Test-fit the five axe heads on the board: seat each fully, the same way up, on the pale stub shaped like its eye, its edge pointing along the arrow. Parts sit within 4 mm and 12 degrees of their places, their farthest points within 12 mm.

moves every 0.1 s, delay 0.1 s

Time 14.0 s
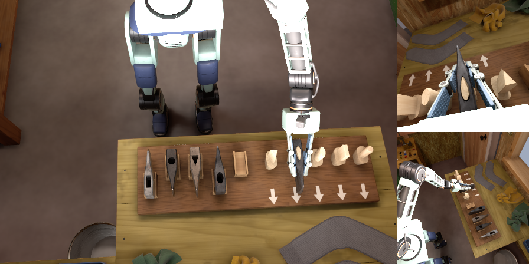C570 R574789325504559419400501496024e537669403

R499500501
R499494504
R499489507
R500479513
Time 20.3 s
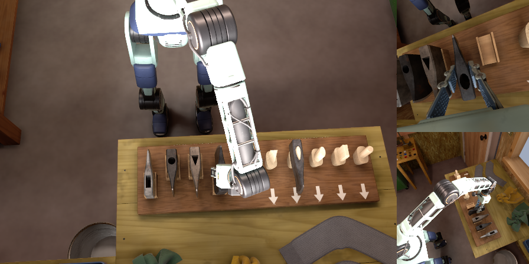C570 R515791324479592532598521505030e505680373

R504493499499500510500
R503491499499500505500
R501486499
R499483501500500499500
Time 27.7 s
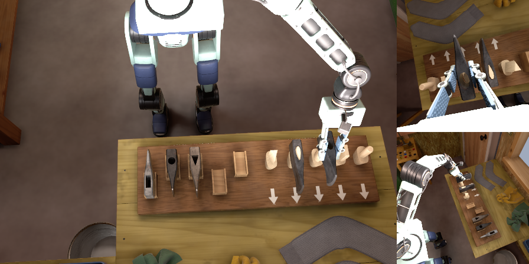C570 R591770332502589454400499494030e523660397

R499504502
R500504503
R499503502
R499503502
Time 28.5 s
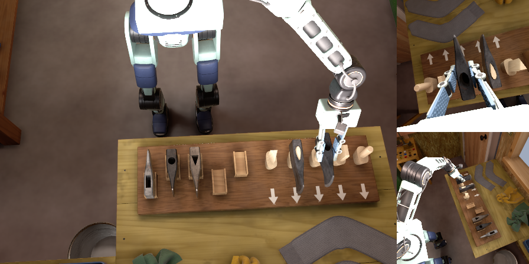C570 R591776332503588453400500494030e525662397

R499529503
R499526503
R499520503
R499515503
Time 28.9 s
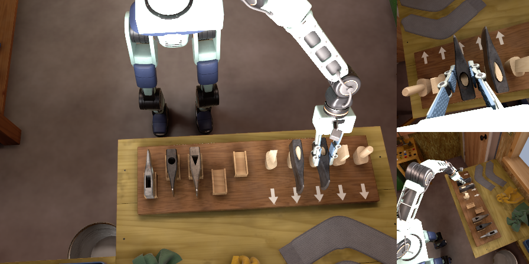C570 R591786332503588453400500494030e529668395

R499511503
hold
hold
R499503502
R499503501500500500514
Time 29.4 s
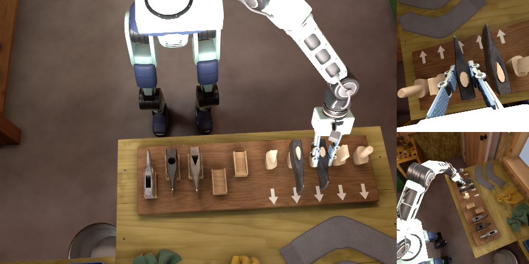C570 R591788332503588453400500494030e529669395

R499501501
R500499501
R500494502
R500489503e494494500
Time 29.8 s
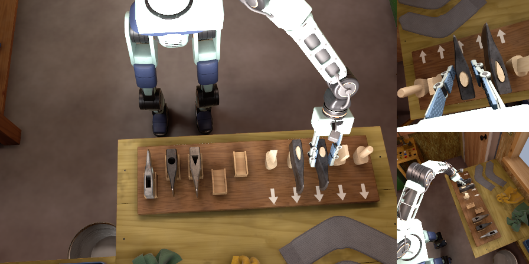C570 R591787332503588453400500494044e529668396

R499479505
R498472507
R494470508
R487474507
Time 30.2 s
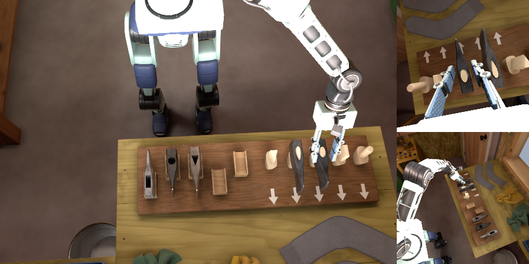C570 R591777335503588453400500494044e524661398

R473479504499500500500
R461484502498500500500
R452488500497500500500
R449493499496500500505
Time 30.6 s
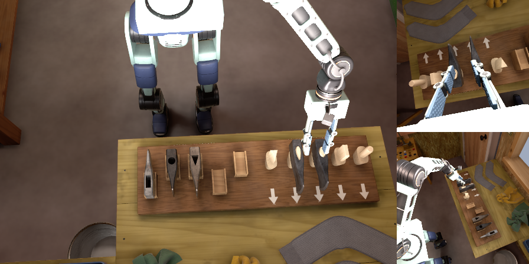C570 R577769336503587451400500493044e514649403

R449497499496500500500
R449498498495501501500
R448499497495501501500
R449500497495501500500
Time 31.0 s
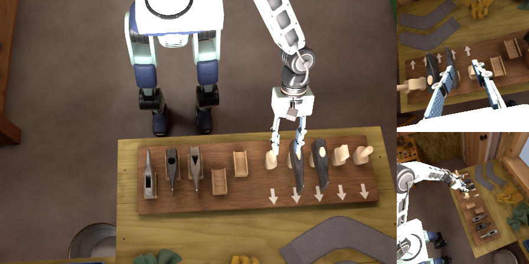C570 R555767335503583444400500494049e507641411

R449501497495501500500
R450501498495500500500
R449502497495500500500
R448503497495501500500
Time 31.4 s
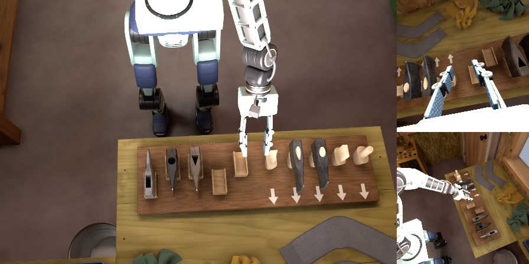C570 R536767334504579439400500494049e503637414

R450505497495501500500
R451507497495500500500
R453509498496500500500
R456512498497500500500
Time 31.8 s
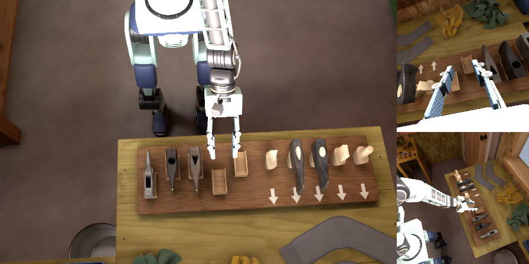C570 R513769333504574433400500495049e491636409

R465514498498500500500
R474514498
R484511499
R491508500e491506490
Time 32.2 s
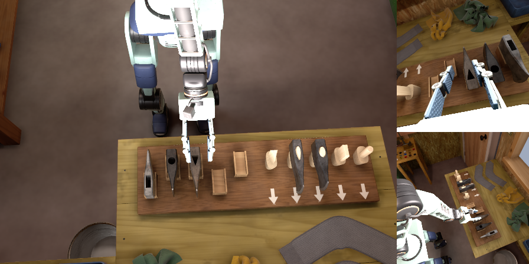C570 R496775332504572431400500495049e481640401

hold
R499501500
hold
hold
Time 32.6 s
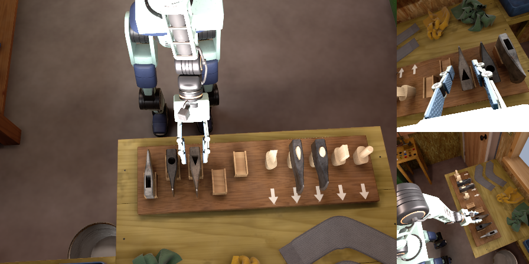C570 R495777332504572431400500495049e479641399

hold
hold
R500501499
hold
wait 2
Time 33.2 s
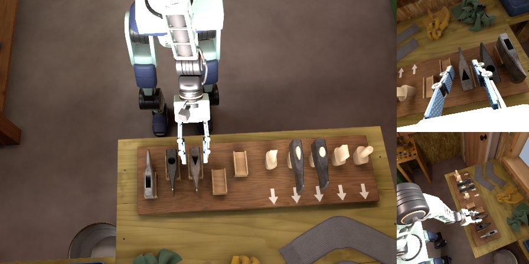C570 R495777332504572431400500495049e479641399

R501503498499500500500
R501506495
R502511491498500500500
R502516488497500500500e496519477
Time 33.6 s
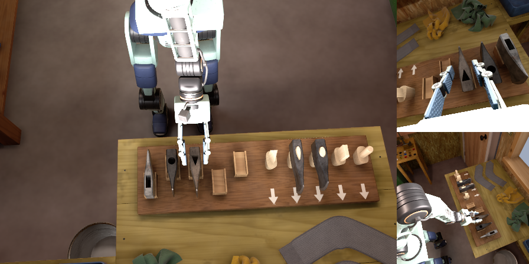C570 R495778331504571430400500495049e479643397

R501521486e491524473
R500523486e489524474
R501520488e490522479
R501517491e491519484
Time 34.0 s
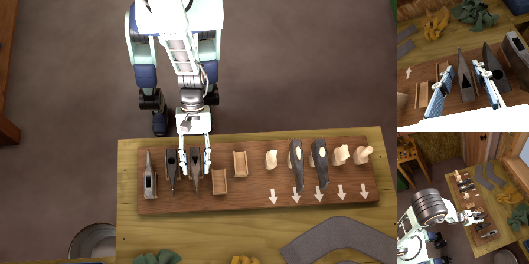C570 R495787325503570428400500495049e477652386

R500512494
R500508496500500500460
R500503497500500500460
R500500500500499500460
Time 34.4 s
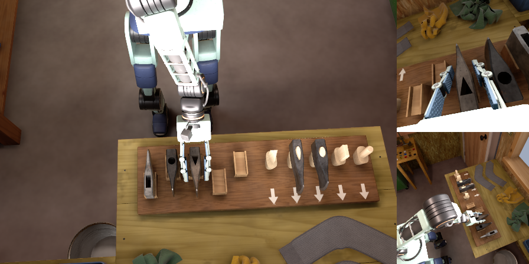C570 R496793322503570428400500495047e475658381

R500498501500499500460
R500496501500500500469
R501492500
R501487500
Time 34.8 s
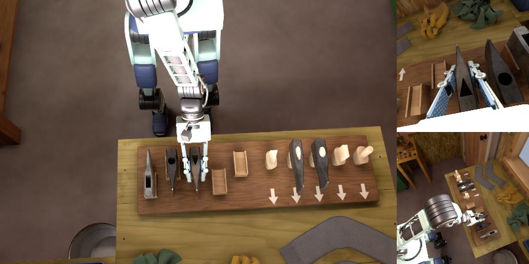C570 R495793322504570429400500494030e474658382

R500479499
R500475500
R499472501
R499477502
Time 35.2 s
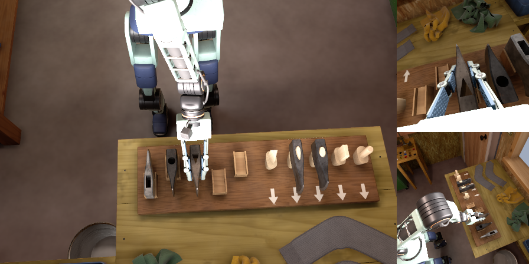C570 R496786321504570428400500494029e475652386

R500486502
hold
hold
hold
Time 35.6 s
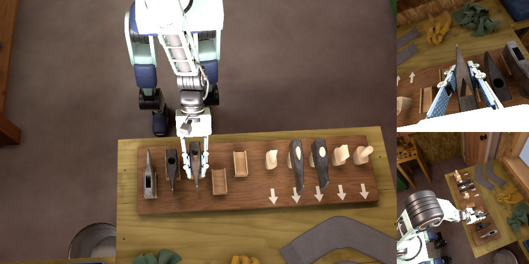C570 R496781322504569428400500494029e475648391

R500492501
R501485501
R506474502
R512466502
